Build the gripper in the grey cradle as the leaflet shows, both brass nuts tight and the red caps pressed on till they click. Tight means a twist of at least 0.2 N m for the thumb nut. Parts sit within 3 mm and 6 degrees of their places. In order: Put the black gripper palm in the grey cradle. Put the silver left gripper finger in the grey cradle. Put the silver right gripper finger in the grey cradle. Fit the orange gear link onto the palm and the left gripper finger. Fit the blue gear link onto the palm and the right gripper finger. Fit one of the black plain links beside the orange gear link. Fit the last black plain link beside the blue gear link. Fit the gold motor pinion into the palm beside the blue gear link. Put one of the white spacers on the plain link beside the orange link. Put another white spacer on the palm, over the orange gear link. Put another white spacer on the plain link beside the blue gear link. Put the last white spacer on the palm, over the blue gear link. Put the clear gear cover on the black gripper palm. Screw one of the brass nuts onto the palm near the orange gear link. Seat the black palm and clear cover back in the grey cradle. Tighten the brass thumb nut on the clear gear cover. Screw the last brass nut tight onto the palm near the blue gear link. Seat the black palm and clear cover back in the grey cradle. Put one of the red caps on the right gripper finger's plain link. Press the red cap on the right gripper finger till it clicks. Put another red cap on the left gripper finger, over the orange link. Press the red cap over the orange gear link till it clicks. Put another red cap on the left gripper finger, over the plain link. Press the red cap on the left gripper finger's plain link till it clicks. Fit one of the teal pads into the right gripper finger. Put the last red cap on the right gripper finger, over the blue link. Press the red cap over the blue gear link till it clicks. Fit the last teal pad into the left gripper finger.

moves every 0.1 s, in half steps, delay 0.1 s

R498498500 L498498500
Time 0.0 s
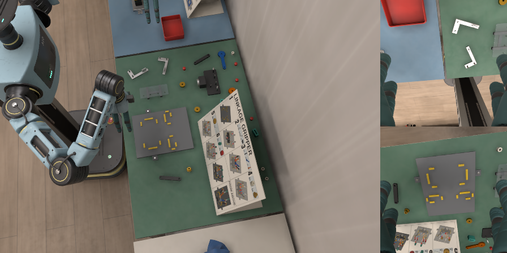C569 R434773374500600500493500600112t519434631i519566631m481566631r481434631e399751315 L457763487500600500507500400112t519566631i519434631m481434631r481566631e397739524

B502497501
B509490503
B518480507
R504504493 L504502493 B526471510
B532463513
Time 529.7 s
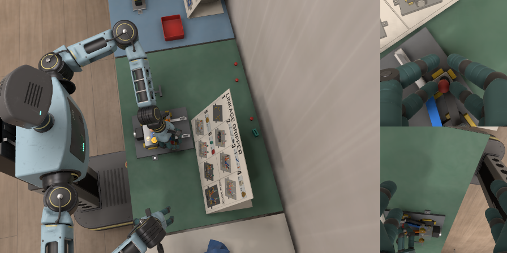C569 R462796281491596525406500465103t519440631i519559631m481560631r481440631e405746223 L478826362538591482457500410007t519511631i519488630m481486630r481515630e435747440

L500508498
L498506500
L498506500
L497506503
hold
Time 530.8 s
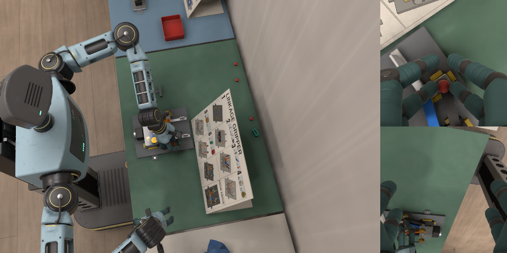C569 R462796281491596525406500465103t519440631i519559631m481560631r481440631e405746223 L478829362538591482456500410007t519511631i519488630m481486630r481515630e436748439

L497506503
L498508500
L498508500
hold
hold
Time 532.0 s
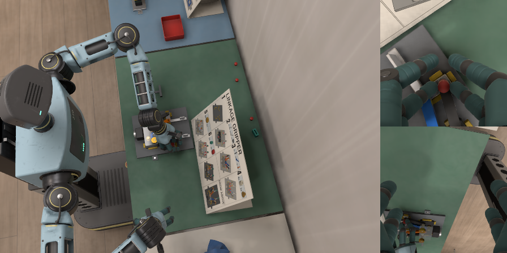C569 R462796281491596525406500465103t519440631i519559631m481560631r481440631e405746223 L478830362538591482457500410012t519514631i519486630m481485631r481516631e436749439

Lr500502500
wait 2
L499496502
L499492502
L499488502
L498484500
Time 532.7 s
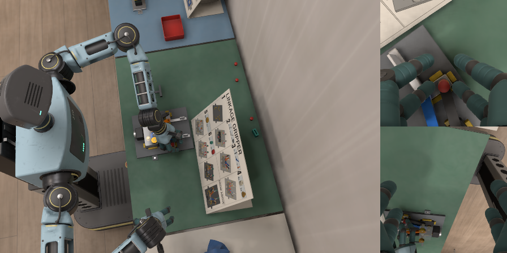C569 R462796281491596525406500465103t519440631i519559631m481560631r481440631e405746223 L478830362538591482457500410021t519519631i519482631m481482631r481519631e436749439

L498484500
L498486500
hold
hold
hold
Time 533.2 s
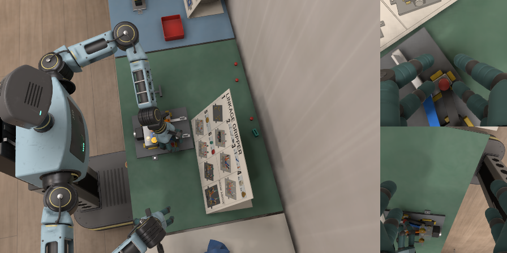C569 R462796281491596525406500465103t519440631i519559631m481560631r481440631e405746223 L478828362538591482457500410021t519519631i519482631m481482631r481519631e436748439

hold
Lt500495500i500505500m500506500r500495500
hold
Lt500495500r500495500
Lt500495500i500505500m500506500r500495500
Lt500495500i500505500m500506500r500495500
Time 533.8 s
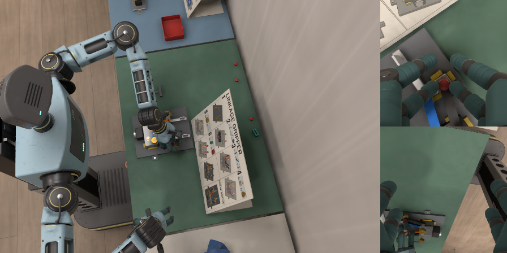C569 R462796281491596525406500465103t519440631i519559631m481560631r481440631e405746223 L478827362538591482457500410013t519515631i519485631m481486631r481515631e436747439

Lt500495500i500505500m500506500r500495500
Lt500495500i500505500m500506500r500495500
Lt500495500i500505500r500495500
Lt500498500i500503500m500501500r500497500
Lt500494497i500510496m500511495r500490496
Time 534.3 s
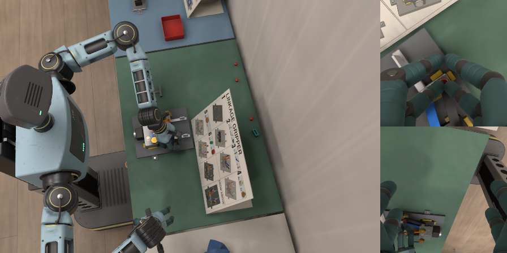C569 R462796281491596525406500465103t519440631i519559631m481560631r481440631e405746223 L478827362538591482457500410000t519507631i519493631m481494632r481508632e436747439

Lt500486493i500522488m500523487r500478488
L497502503t500478487i500532478m500533477r500468478
L497506503t500478486i500532476m500534475r500467476
L496510501t500482490i500527482m500528481r500472482
L496514501t500487493i500522487m500523486r500477487
L498518500t500491495i500516491m500517490r500483491
L498518500499500502500t500494498i500510495m500511495r500490495
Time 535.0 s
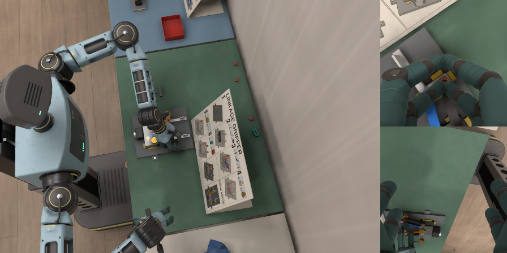C569 R462796281491596525406501465103t519440631i519559631m481560631r481440631e405746223 L478828362538590482456500410000t519504630i519495631m481496631r481506631e436748439

Lt500496498i500507496m500509496r500492496
hold
Lt500495498
hold
Li500508497
